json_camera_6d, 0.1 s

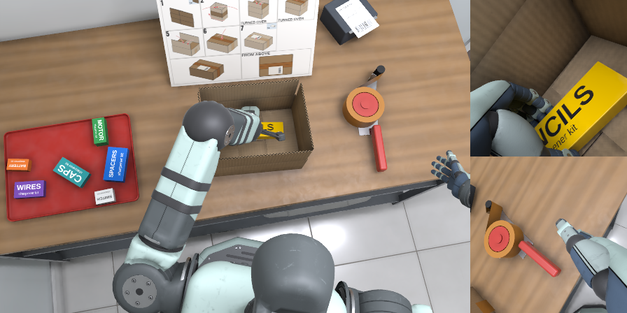R 442 17 1034, -81 -36 46, 53 -13 84, 24, tips 46 87 62, 22 120 82, 4 127 88, -15 121 82. L 54 -79 1261, 8 44 89, -1 90 -44, 41, tips 13 -10 105, 17 -63 106, 3 -64 105, -11 -64 102. Base. Camera 1222, 1 -26 -97
{"right": {"position": [0.442, 0.017, 1.034], "rotation": [0.240, -0.925, -0.296, 0.531, -0.130, 0.837], "gripper": 0.024, "thumb": [0.046, 0.087, 0.062], "index": [0.022, 0.120, 0.082], "middle": [0.004, 0.127, 0.088], "ring": [-0.015, 0.121, 0.082]}, "left": {"position": [0.054, -0.079, 1.261], "rotation": [0.997, -0.027, -0.072, -0.008, 0.897, -0.441], "gripper": 0.041, "thumb": [0.013, -0.010, 0.105], "index": [0.017, -0.063, 0.106], "middle": [0.003, -0.064, 0.105], "ring": [-0.011, -0.064, 0.102]}, "base": [0.000, 0.000, 0.000]}

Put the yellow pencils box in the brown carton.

{"right": {"position": [0.442, 0.017, 1.034], "rotation": [0.240, -0.925, -0.296, 0.531, -0.130, 0.837], "gripper": 0.024, "thumb": [0.047, 0.088, 0.062], "index": [0.023, 0.120, 0.082], "middle": [0.004, 0.129, 0.085], "ring": [-0.015, 0.121, 0.082]}, "left": {"position": [0.053, -0.079, 1.261], "rotation": [0.997, -0.027, -0.071, -0.008, 0.897, -0.442], "gripper": 0.040, "thumb": [0.013, -0.009, 0.105], "index": [0.017, -0.064, 0.106], "middle": [0.003, -0.065, 0.105], "ring": [-0.010, -0.065, 0.102]}, "base": [0.000, 0.000, 0.000]}
